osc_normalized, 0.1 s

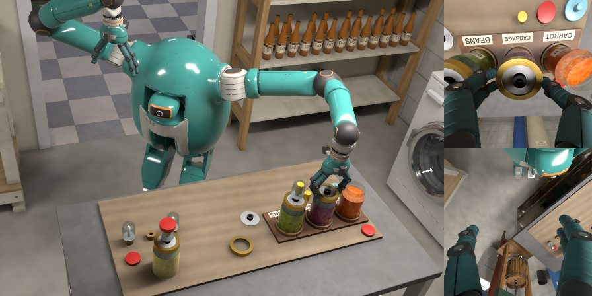R 282 -115 397, 0 0 -100, 0 100 0, 126, tips 0 -75 146, 12 74 147, -12 74 147. L 289 652 160, 1 -1 -100, -57 82 -1, 65, tips 0 44 145, 12 -38 146, -12 -38 146. Base. Camera 1560 622 1259, -75 -20 -63, -34 94 10

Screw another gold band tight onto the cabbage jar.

[0.000, 0.000, 0.000, 0.000, 0.000, 0.000, -1.00, 0.000, 0.000, 0.000, 0.000, 0.000, 0.000, 0.000, 0.000, 0.000, -0.001, 0.003, -0.001, 0.007, -0.008, -0.309, 0.21, 0.000, 0.000, 0.000, 0.000, 0.000, 0.000, 0.000, 0.000, 0.000, 0.000, 0.000, 0.000]
